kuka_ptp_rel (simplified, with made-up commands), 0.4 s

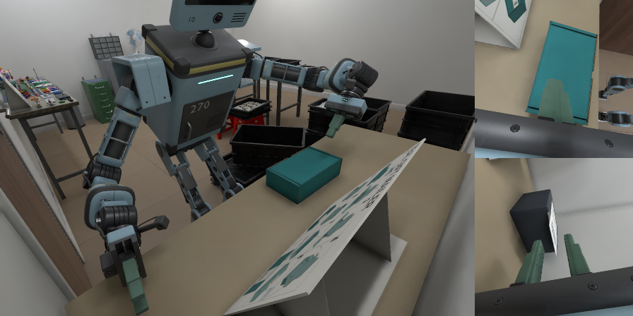R joints 28 39 13 98 14 -17 -70, 598 -555 83, 98 -21 -6, 7 6 100, 30. L joints 103 33 -63 78 -74 78 -52, 597 101 159, -3 -68 -74, -100 5 0, 0. Torso joints 377. Base. Camera 886 -575 478, -64 59 -50, 70 71 -5

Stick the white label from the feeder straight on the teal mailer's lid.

R: PTP_REL {A1 1.12, A2 -0.75, A3 0.21, A4 -2.08, A5 -0.54, A6 0.60, A7 0.61}
L: PTP_REL {A1 0.00, A2 -0.06, A3 -0.01, A4 -0.14, A5 0.00, A6 0.02, A7 -0.07}
